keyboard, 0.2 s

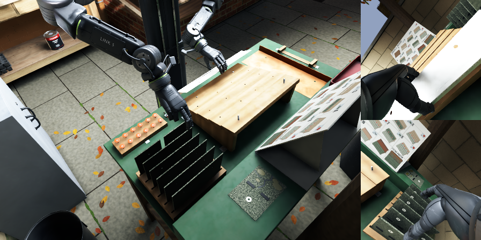R -48 560 489, 0 100 0, 65 0 -76, 81, tips 13 -11 103, 20 89 104, 5 90 105, -8 34 56, -18 32 50. L 111 704 884, 35 91 -24, -59 41 69, 59, tips 13 -4 105, 18 -77 105, 4 -74 106, -10 -78 102, -23 -74 92. Base. Camera 1625, -6 76 65, 100 8 0

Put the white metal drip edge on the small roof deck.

L> a11 f10 s9 k1 x15 thumb 0 -2 -1 index 0 1 -1 middle 0 1 -1
